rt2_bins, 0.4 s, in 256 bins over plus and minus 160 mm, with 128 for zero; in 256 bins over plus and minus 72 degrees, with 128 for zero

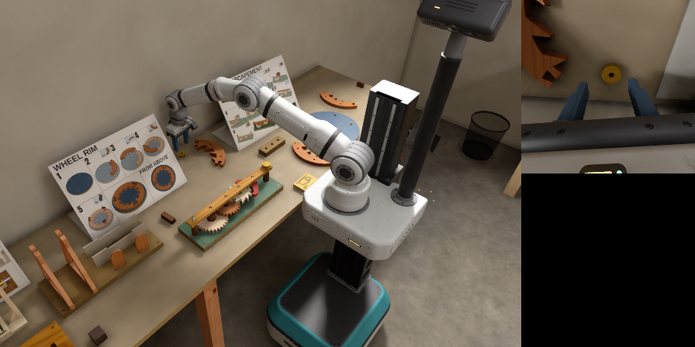R 188 -728 39, 1 -7 -100, 99 15 0, 52. Base. Camera 989 429 1113, -56 -49 -67, -66 75 0

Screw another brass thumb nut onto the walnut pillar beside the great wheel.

0 132 128 105 129 129 127 159 128 128 128
